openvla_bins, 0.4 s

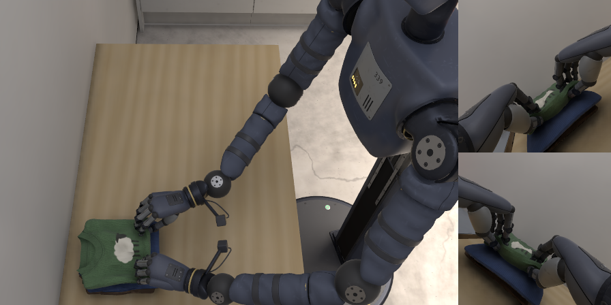R -216 203 1358, -62 66 42, -67 -17 -72, 5, tips 17 40 123, 21 60 125, 4 60 125, -13 54 122, -28 56 109. L -211 281 1306, -66 16 73, 69 52 51, 3, tips 15 -36 126, 21 -53 126, 4 -54 127, -13 -48 121, -28 -49 110. Base. Camera 1327, 4 -54 -84

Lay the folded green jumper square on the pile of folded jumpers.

131 128 129 128 127 128 0 128 128 128 128 128 128 128 128 128 128 128 128 128 128 128 130 128 130 128 128 128 0 128 128 128 128 128 128 128 128 128 128 128 128 128 128 128 128 128 128
